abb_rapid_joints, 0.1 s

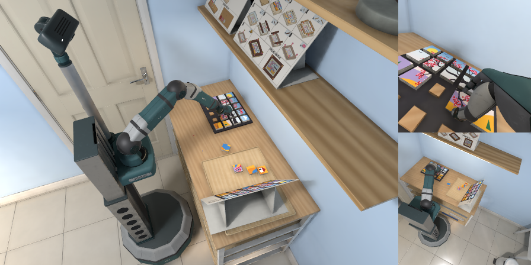R joints -21 60 83 0 30, 686 272 41, -4 30 -95, 100 -4 -5, 27, tips 16 17 124, 16 74 125, 7 44 67. Torso joints 677. Base. Camera 178 -784 1227, 19 62 -76, 93 -35 -6
MoveAbsJ [-21.0,59.7,83.0,-0.4,29.7], vmax, fine, tool0;
g_MoveTo 26.9;
Set_thumb [15.9,17.1,124.4];
Set_index [15.7,73.8,124.8];
Set_middle [6.6,44.2,66.6];
Set_torso [677.2];
Set_base [0.0,0.0,0.0];

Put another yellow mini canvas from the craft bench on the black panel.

MoveAbsJ [-21.0,60.4,82.8,-1.3,30.3], vmax, fine, tool0;
g_MoveTo 21.0;
Set_thumb [15.9,22.1,123.4];
Set_index [15.7,69.8,124.8];
Set_middle [6.6,44.3,66.6];
Set_base [0.1,0.0,0.0];
